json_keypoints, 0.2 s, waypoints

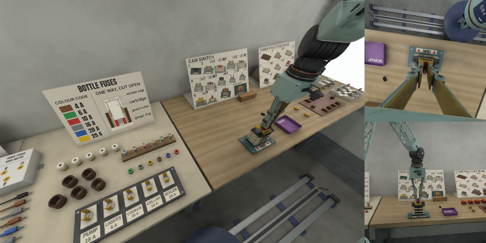R 599 8 144, 0 0 -100, -72 69 0, 13. Base. Camera 54 238 603, 65 24 -72, 35 -94 0
{"arm": {"points": [598.8, 7.6, 264.0, 611.1, -3.5, 144.0, 587.6, 19.2, 144.0]}, "base": [0.0, 0.0, 0.000]}

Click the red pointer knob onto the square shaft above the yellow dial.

{"arm": {"points": [599.4, 7.9, 251.0, 609.3, -1.8, 131.0, 589.4, 17.5, 131.0]}}
